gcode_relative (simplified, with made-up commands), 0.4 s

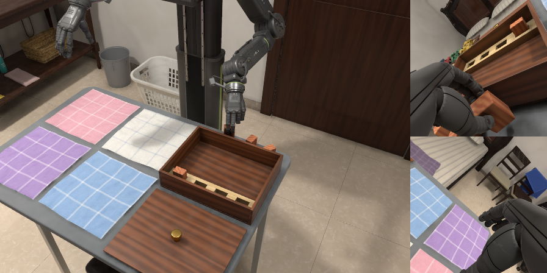R 532 -44 333, 0 0 -100, 100 0 0, 81, tips 13 -10 103, 18 89 104, 3 90 105, -11 90 102, -24 88 86. L 365 387 71, 25 13 -96, -86 -43 -28, 20, tips 13 -23 104, 19 -56 105, 5 -55 105, -8 -35 48, -18 -34 43. Base. Camera 1212 767 848, -65 -37 -66, -49 87 0

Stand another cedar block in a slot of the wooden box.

T2 G91 G1 X10.3 Y0.7 Z54.5 A-0.5 B0.7 C-5.8 S5.5
T2 M100 (ring) -0.4 -1.3 -1.3
T2 M100 (little) -0.3 -0.9 0.1
